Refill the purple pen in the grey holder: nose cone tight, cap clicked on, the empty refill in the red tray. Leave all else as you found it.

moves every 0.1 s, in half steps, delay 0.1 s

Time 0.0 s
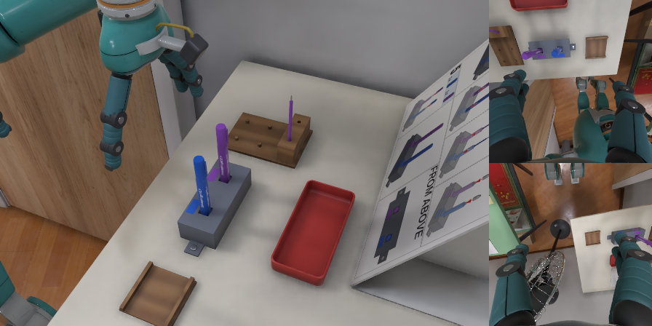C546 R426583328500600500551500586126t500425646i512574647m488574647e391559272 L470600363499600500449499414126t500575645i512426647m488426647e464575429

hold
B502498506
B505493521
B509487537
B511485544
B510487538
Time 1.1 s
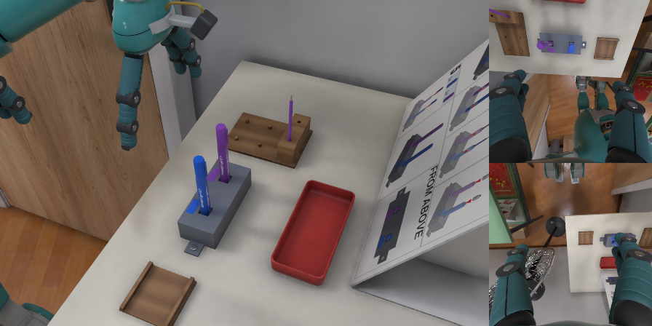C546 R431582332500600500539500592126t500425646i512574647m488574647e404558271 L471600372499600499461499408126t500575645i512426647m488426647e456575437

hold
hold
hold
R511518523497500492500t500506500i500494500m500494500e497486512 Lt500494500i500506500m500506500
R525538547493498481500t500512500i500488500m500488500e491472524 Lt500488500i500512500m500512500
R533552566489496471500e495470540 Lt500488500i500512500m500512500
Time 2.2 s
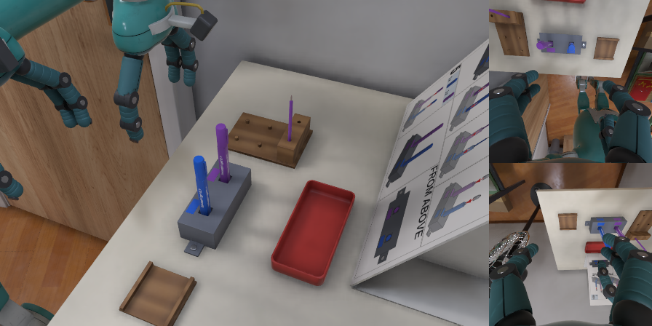C546 R444601353540590486535499594093t500442646i512553647m488553647e407554291 L471600371499600500461499408094t500558646i512447647m488447647e456575437

R535558571484496449500t500507500i500489500m500489500e509510590 Lt500493500i500511500m500511500
R534558569484494449500t500508500i500488500m500488500 Lt500492500i500511500m500511500
R536560570484494449500t500509500i500488500m500488500 Lt500491500i500512500m500512500
R533558566485496451500t500509500i500488500m500488500 Lt500491500i500512500m500512500
R520536542492496470500t500509500i500488500m500488500 Lt500491500i500512500m500512500e493488506
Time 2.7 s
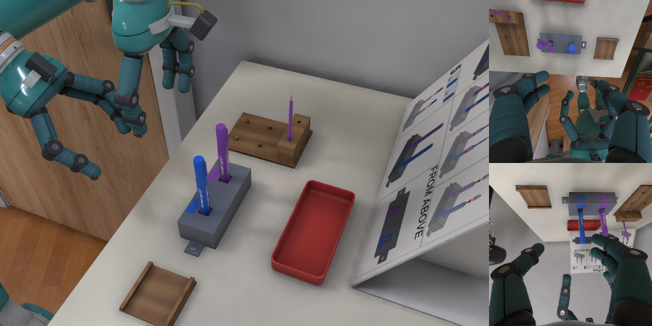C546 R455617372577559476530499595066t500453646i512536647m488536647e408559318 L471600372499600500461499408067t500547646i512463647m488463647e456575437

R506512516499498488500t500509500i500490500m500490500 Lt500491500i500512500m500512500e484472510
Rt500511500i500495500m500495500 Lt500489500i500506500m500506500e481468513
Rt500512500i500496500m500496500 Lt500488500i500506500m500506500e480466510
Rt500512500 Lt500488500e481468509
R502500501t500503499i500495499m500495499 Lt500497499i500503499m500503499e481470509
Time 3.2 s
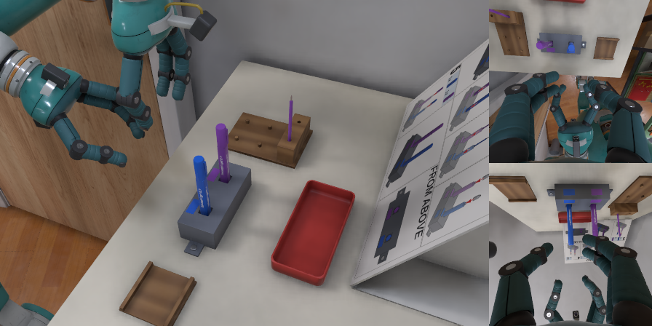C546 R457619376582551476529498596040t500468646i512525647m488525647e408560321 L471600371499600500461500408039t500532646i512476647m488476647e451567439

Rt500509497i500491498m500491498 Lt500490497i500509498m500509498e481472507
Rt500503499i500498499m500498499 Lt500497499i500502499m500502499e480470504
Rt500509498i500496499m500496499 Lt500489498i500506499m500506499e480472504
Rt500498501i500504501m500504501 L500500500t500500501i500496501m500496501e481472502
Rt500499501i500504501m500504501 Lt500498500i500501500m500501500e481472502
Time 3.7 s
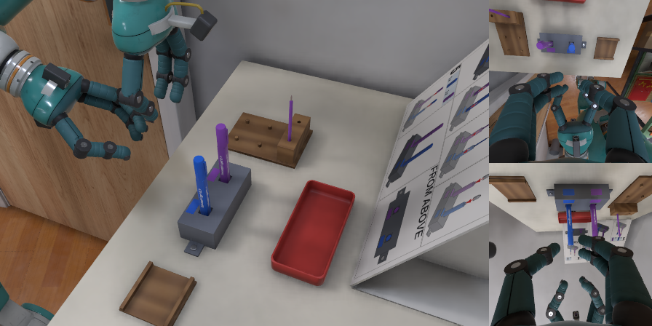C546 R457619376582551476529498596025t500478644i512519645m488519645e408561321 L471600371500600500461500408023t500522644i512482646m488482646e446559440

R505508509498500495500 L506502505t500502501i500496501m500496501e485480504
R521534536492498479500t500499501 L529506522501500498500t500501501
R539558558487496465500 L553514542503500495500
R556568559486496463500e495586588 L570528554504500491500
R565562541490498469500e501592560 L566538548505502489500
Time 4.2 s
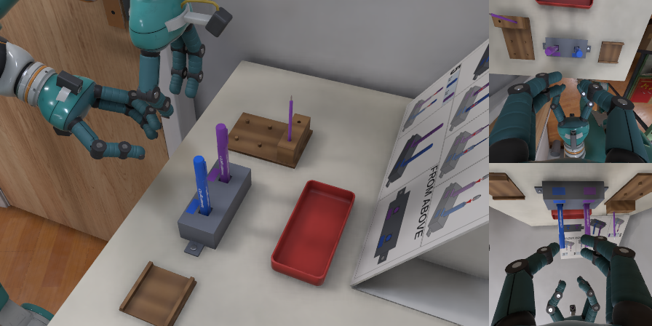C546 R463627384590535474528500596031t500475645i512523646m488523646e407573336 L479602378502600501461502408027t500523645i512479647m488479647e445559443

R563548516 L542552528506502492500
R553534500 L518554513505500494500
R530516496 L505532504
hold
R500500500500498500500 L498500499
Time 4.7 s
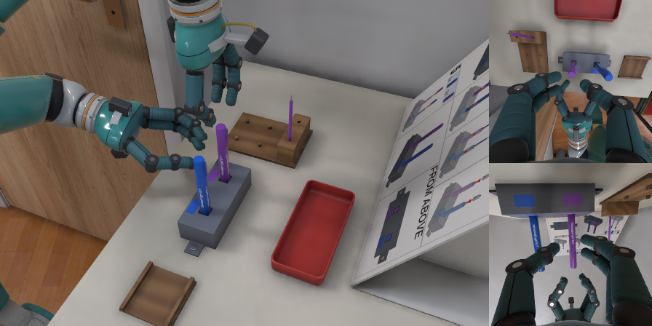C546 R476636387593524473528500596031t500475646i512523646m488523646e408583340 L488613383508600505460508408028t500523646i512478647m488478647e446563446

hold
hold
R522508495 L498522499
R542514491 L496544500
R540514490 L497546501
